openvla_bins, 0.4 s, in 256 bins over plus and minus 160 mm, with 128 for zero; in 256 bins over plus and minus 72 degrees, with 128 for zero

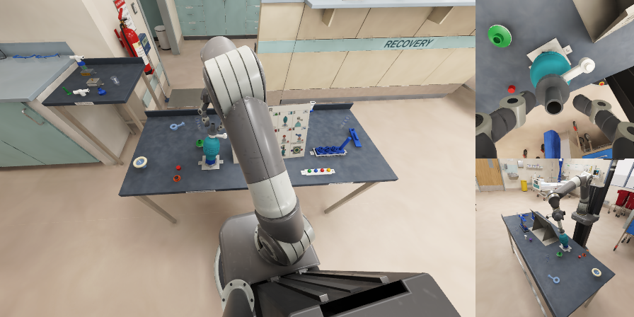R -119 -163 768, -11 79 61, 87 37 -32, 46, tips 0 -36 176, 30 125 157, 0 33 178, -30 125 157. Base. Camera 781, 0 -57 -82

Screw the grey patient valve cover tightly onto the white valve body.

127 128 128 128 128 128 59 128 134 128 128 128 128 128 122 128 128 128 128 128 128 128
